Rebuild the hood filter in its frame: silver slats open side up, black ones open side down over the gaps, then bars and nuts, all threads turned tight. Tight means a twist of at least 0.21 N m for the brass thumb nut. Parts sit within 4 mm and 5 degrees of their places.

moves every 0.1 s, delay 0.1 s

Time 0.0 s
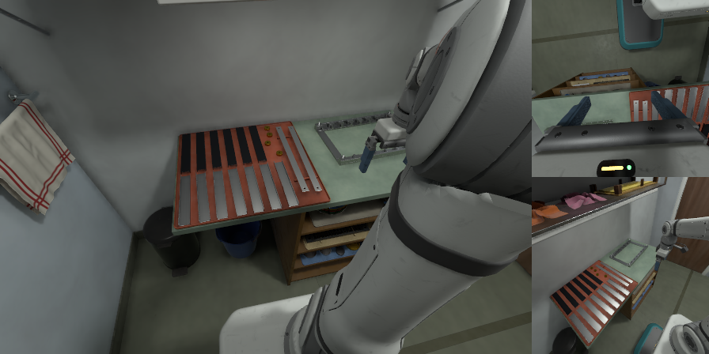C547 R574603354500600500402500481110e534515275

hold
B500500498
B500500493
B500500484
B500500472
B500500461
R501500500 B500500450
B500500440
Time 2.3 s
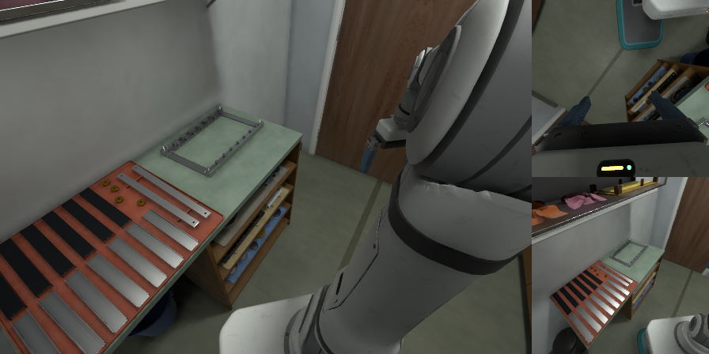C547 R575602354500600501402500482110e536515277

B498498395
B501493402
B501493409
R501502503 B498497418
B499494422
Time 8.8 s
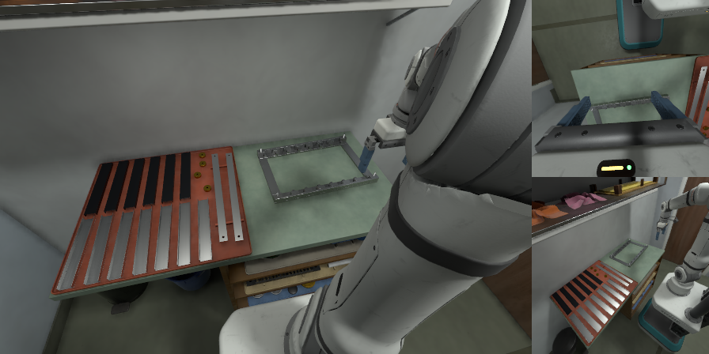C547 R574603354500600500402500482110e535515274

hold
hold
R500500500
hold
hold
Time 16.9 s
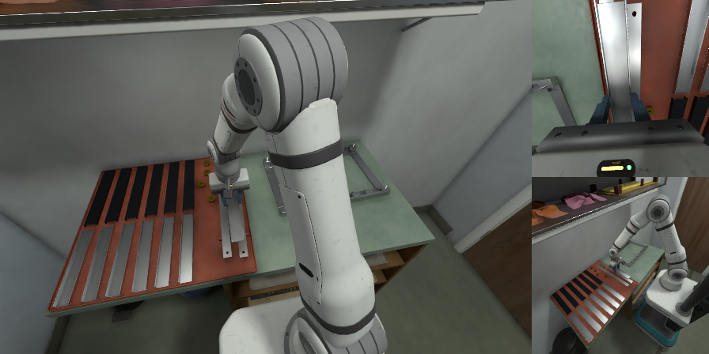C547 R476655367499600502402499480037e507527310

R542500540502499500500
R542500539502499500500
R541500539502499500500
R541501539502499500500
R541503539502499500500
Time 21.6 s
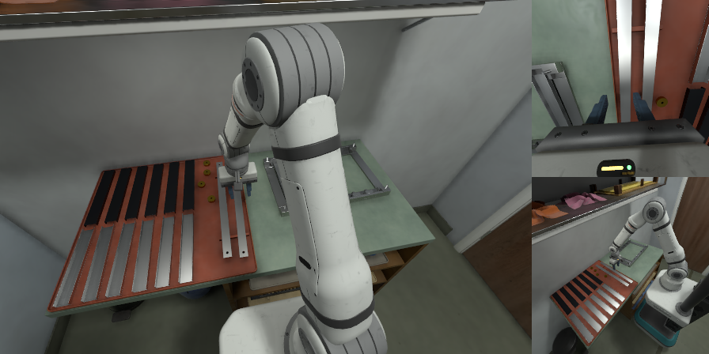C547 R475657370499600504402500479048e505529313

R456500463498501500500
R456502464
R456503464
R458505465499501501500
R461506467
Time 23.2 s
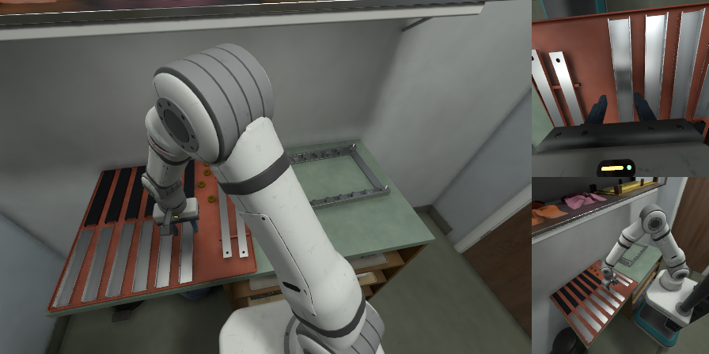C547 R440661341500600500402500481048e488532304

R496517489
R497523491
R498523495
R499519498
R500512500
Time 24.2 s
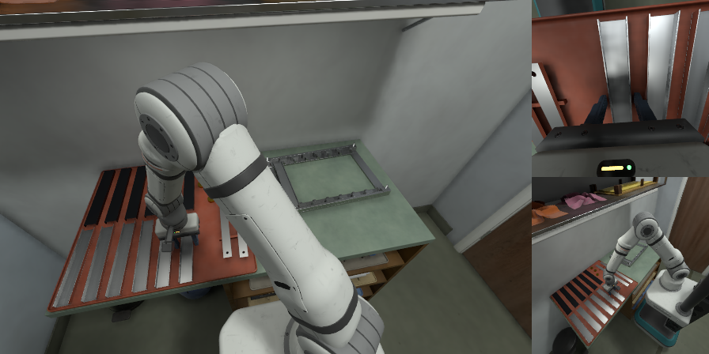C547 R438673337500600500402500481048e480537307

R500500500500500500460
R500500500500500500460
R500499500500500500460
R500499500500500500490
R500500500500500500490
R500500500500500500490
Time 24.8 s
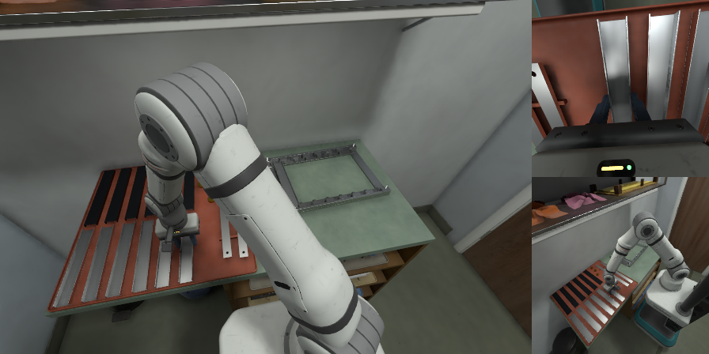C547 R438673337500600500402500481037e480537307

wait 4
R500492500
R501483500
R507470505
R516462511
R528465520
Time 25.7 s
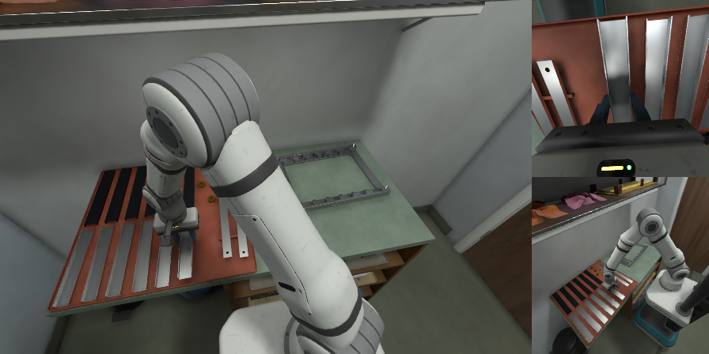C547 R440665339500600500402500481037e484534305

R538474527501499500500
R544484532
R546490533501499500500
R547495533501500500500
R547498534502499500500
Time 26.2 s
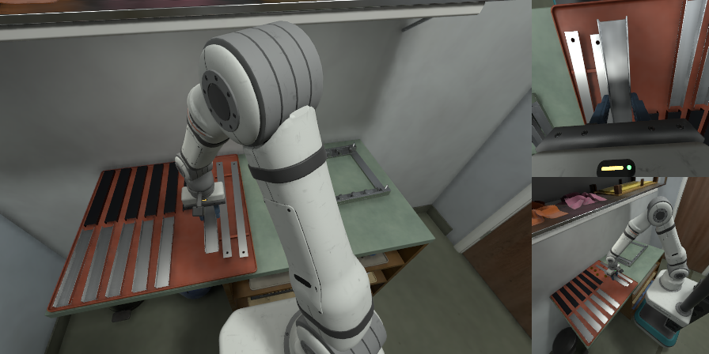C547 R460655353499600501402499480037e499527305

R547499534
R548500534502499500500
R548500534
R547500535502500499500
R547500535502499499500
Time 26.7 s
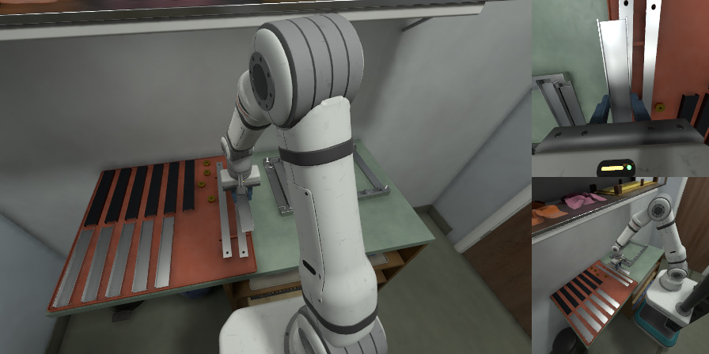C547 R486655372498600504402499479037e512527312

R547501534
R547500534502499500500
R547501534
R547501535
R547502534501500500500
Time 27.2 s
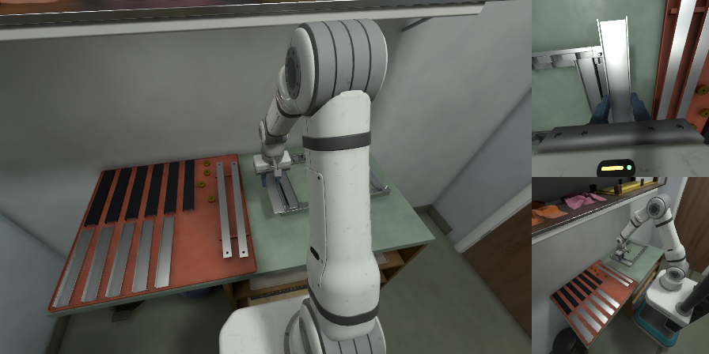C547 R507655387498600506403499477037e520529319

R546504533502499500500
R543505530
R534505524
R523504517
R513503510
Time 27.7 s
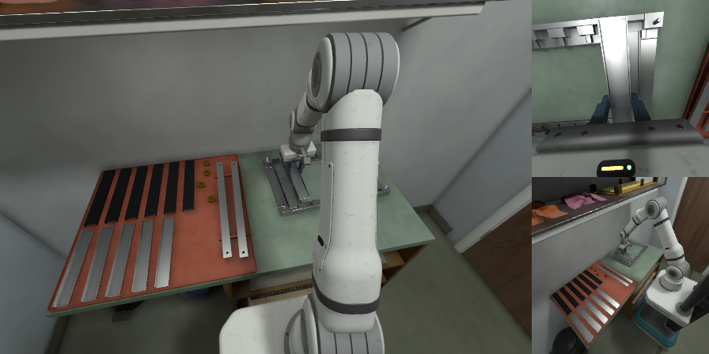C547 R527657402497600507403499477037e530535329

R508502506
R505501503
R502499502
R501499501
hold
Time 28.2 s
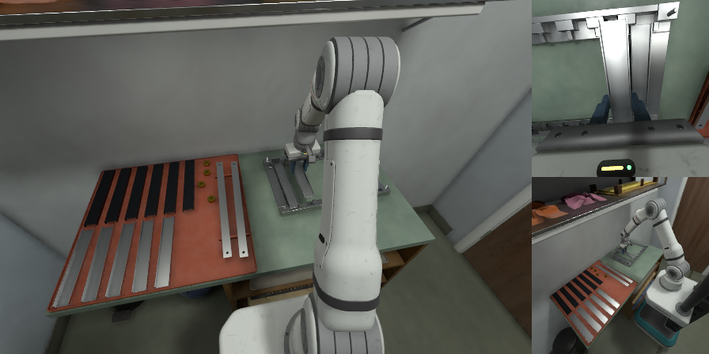C547 R531658404498600508403499477037e532537331

hold
hold
R501506501
R502514502
R503523502
R502527500
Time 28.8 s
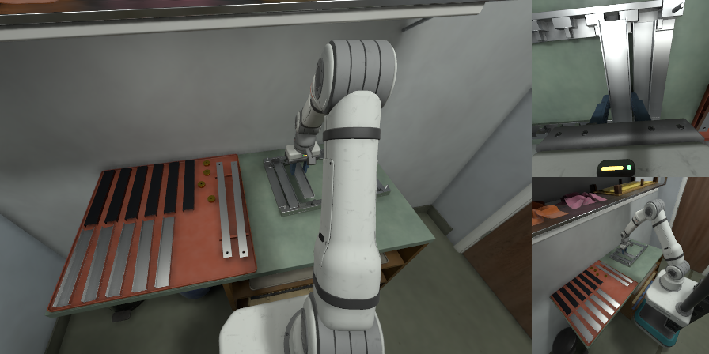C547 R531662405498600508403499477037e532538333

R501525498
R501519498
R501513499501500500500
R500509500
R500506500
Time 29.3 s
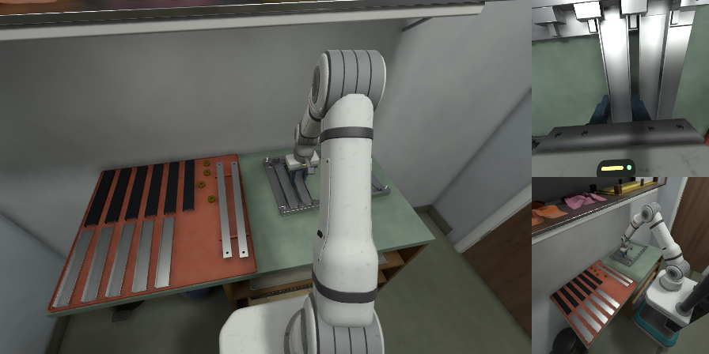C547 R532672405498600507403500477037e532543339

hold
hold
R500501500501500500510
R500501500501500500505
hold
hold
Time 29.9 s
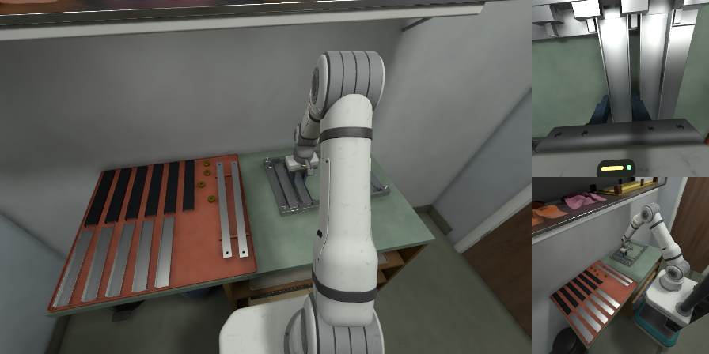C547 R532672405498600508403500477042e532544339

R500496500
R500488500
R495478497
R486469492
R473468484499500500500
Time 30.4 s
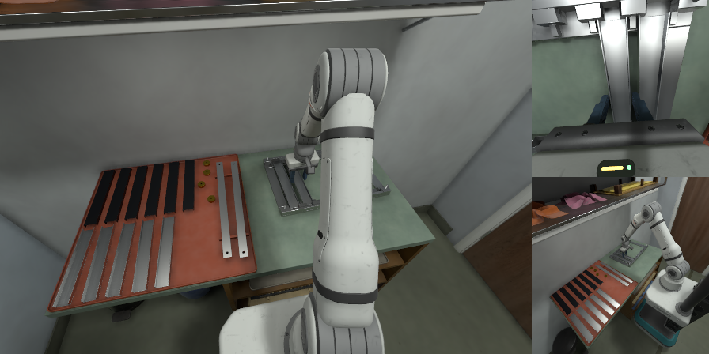C547 R530667404498600508403500477042e531539334

R461475476
R454485472499501500503
R452492471499501500500
R451496471
R451499470498500500500
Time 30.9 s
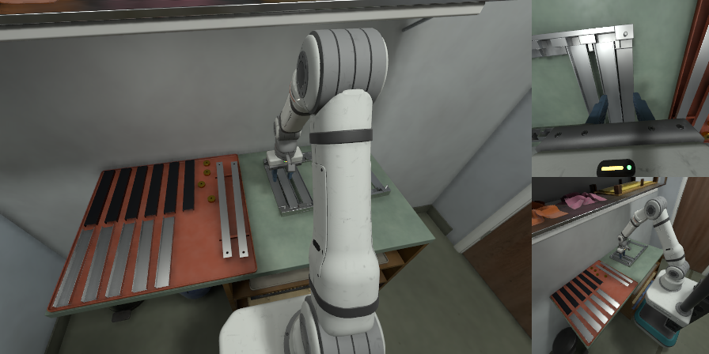C547 R513658393498600507403500478045e523532325

R451499469
R451499470498501500500
R451499471
R451500470
R451501470499500500503
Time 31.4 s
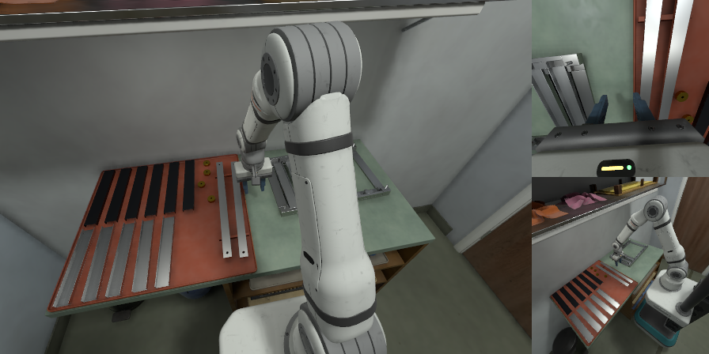C547 R488657378499600505402500479045e512530317

R451500470498501500500
R451500471
R451500471498501501500
R451500470
R451500470
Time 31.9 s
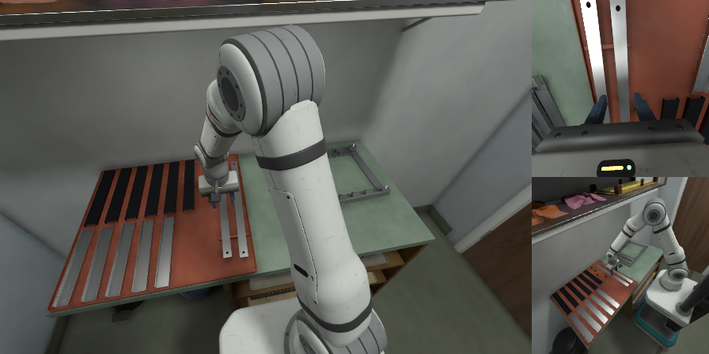C547 R461657362499600503402500480048e498530310

R451501470499500500500
R451502470498501500500
R452504471
R453506472
R460506476
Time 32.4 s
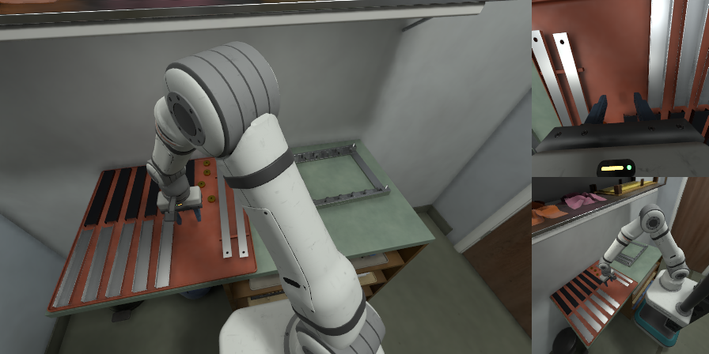C547 R437659347500600501402500481048e485534305

R471505482499500500500
R482503489
R489502494
R493501496
R496501498
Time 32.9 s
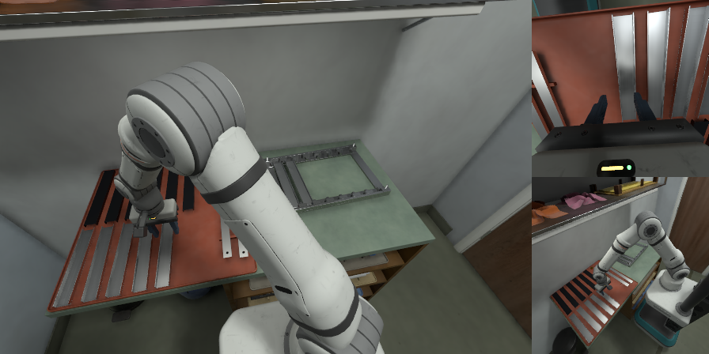C547 R425661340500600500402500481048e480536303

hold
hold
hold
R499503495
R498508490
R497517487
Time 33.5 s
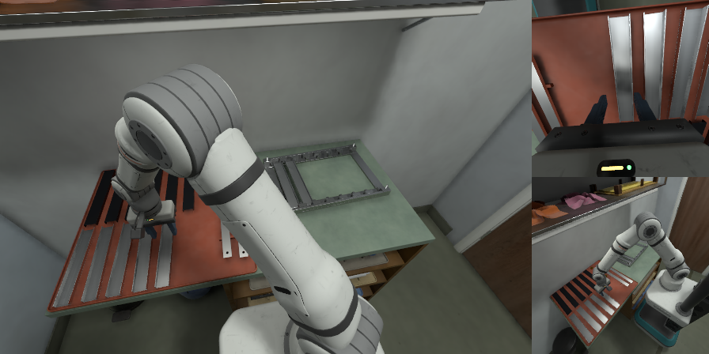C547 R424661339500600500402500481048e479537303

R497523488
R498524492
R499519497
R500513499
R500509500
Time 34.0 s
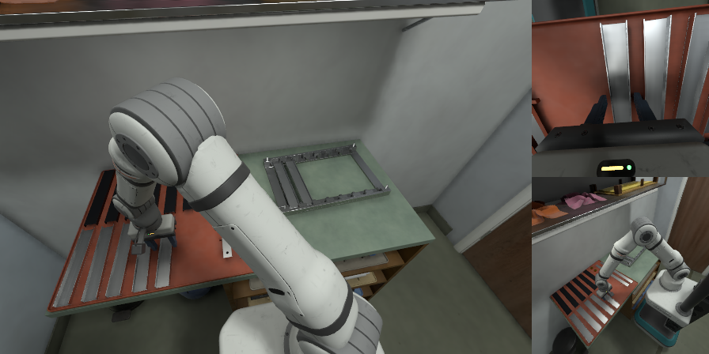C547 R423671334500600500402500481048e474541304

hold
hold
hold
R500499500500500501460
R500500500500500500460
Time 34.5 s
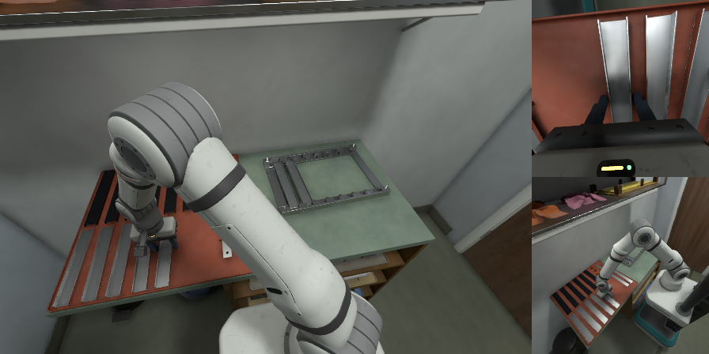C547 R423673334499600500402500481046e473542304

R500500500500500500460
R500500500500500500462
hold
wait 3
R500492500
R501482500
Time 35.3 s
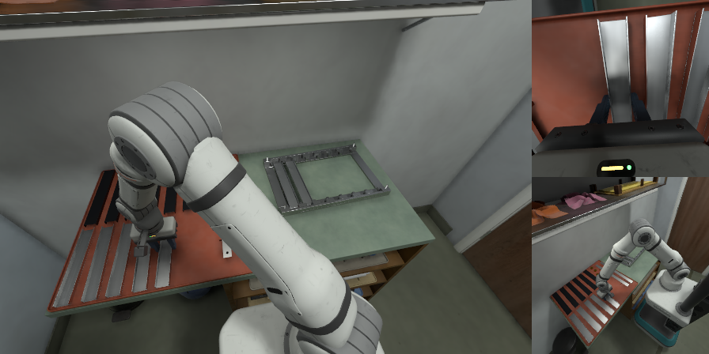C547 R423673334499600500402499481037e473542305

R508469504
R518462510
R531465519
R541474525501500500500
R548485529
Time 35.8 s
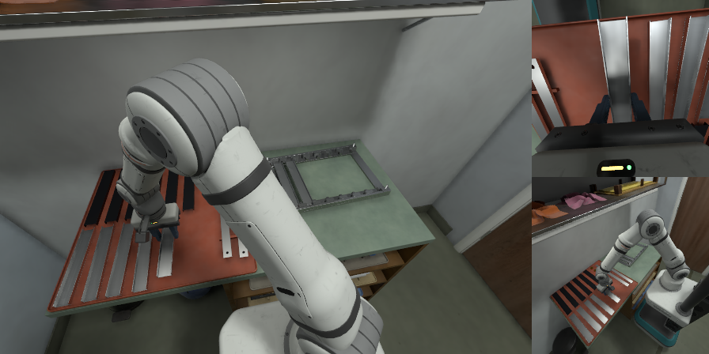C547 R429659338499600500402499481037e483534302

R550491530
R551495530501499499500
R551498531
R550499531502499500500
R550500531
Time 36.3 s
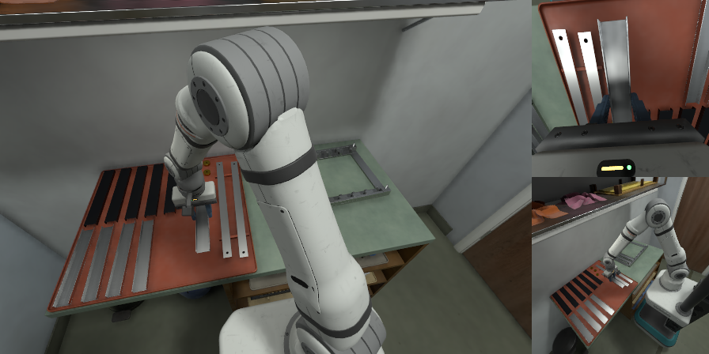C547 R454655353499600501402499480037e498528306

R551500530
R551500531501499500500
R550500531502499500500
R550500531
R551500530502500499500
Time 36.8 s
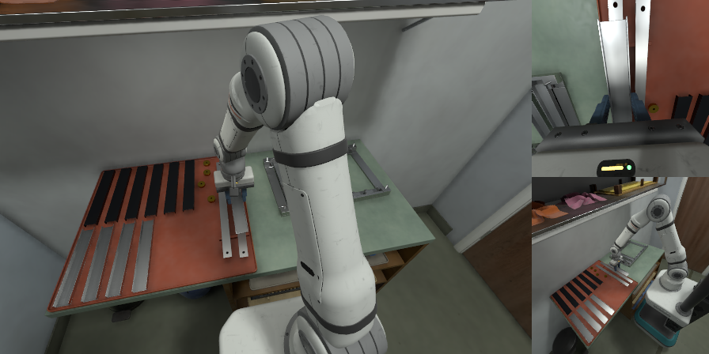C547 R481655370498600504402499479037e511527312

R551500531
R551499531501499500500
R550499531501499500500
R550500531
R550500531502500499500
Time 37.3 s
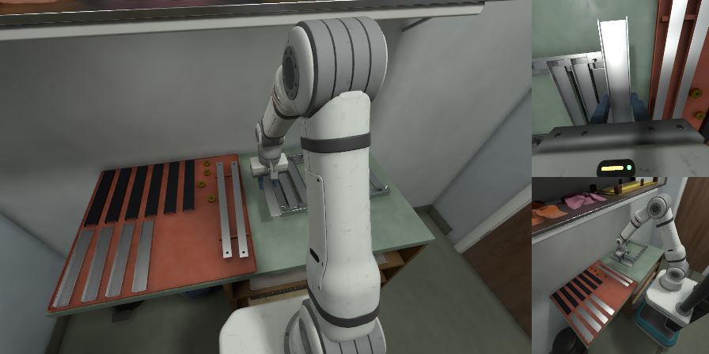C547 R504655384497600505403499478037e520529318

R550501531
R551502530
R550504530501499500500
R547505529
R538505523
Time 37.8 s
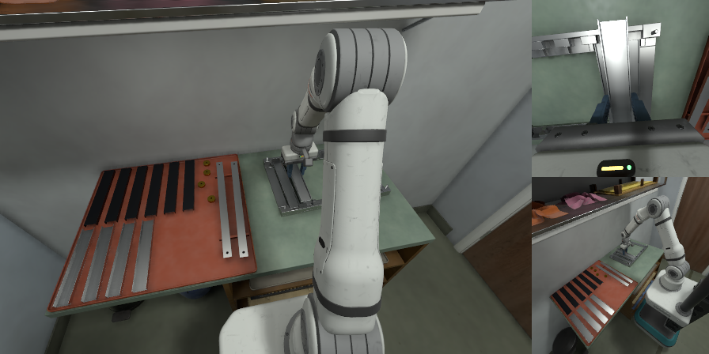C547 R530656399498600507403499477037e531534327

R527503516
R516502510
R509501506
R505501503
hold
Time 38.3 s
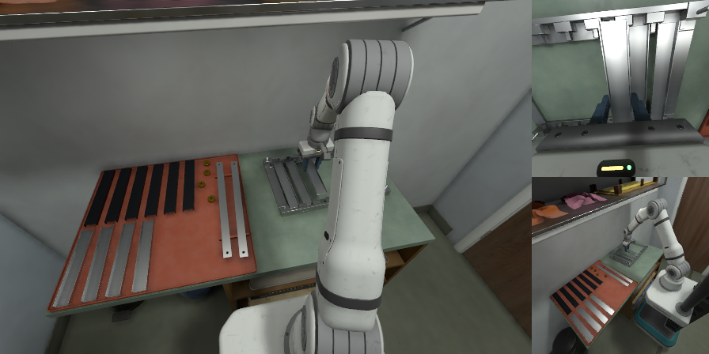C547 R543658407498600507403499477037e537538333

R501500500
hold
hold
R501505502
R502513503501500500500
R503523502
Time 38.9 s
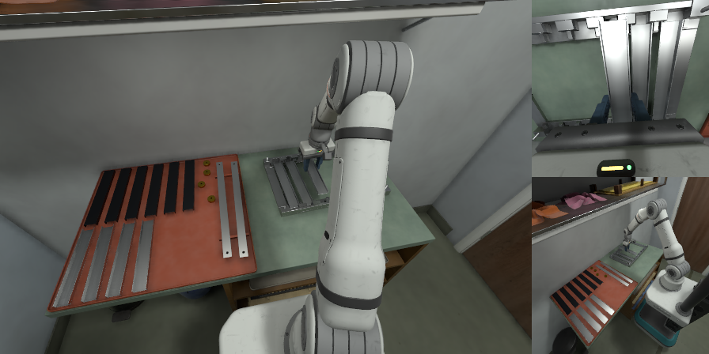C547 R543658408498600508403500477037e538539334

R503528499
R502525498
R501519498
R500513499
R500509499
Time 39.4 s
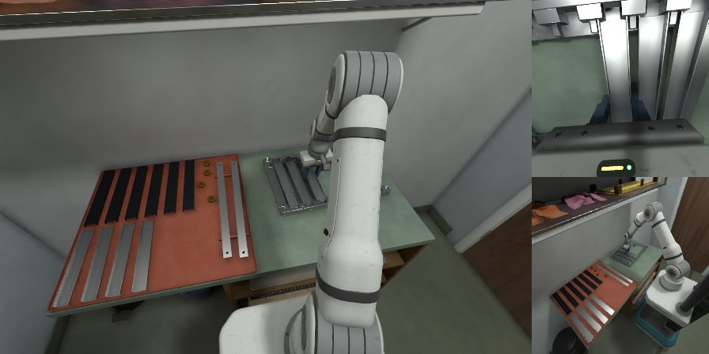C547 R544670408498600508403500477037e539544339

hold
hold
hold
R500501500501500500510
R500501500501500500505
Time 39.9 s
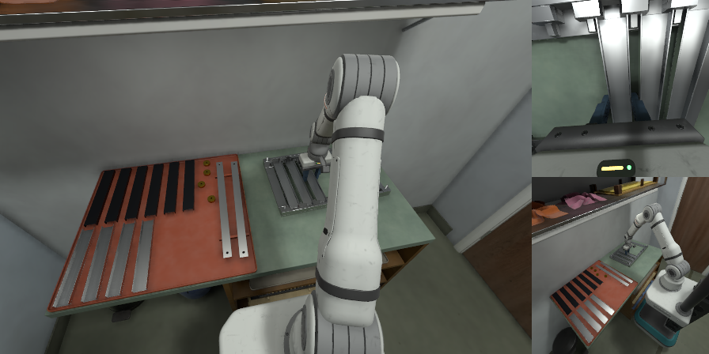C547 R544672408498600508403500477037e539545340

hold
hold
R500498499
R500491499
R498483499
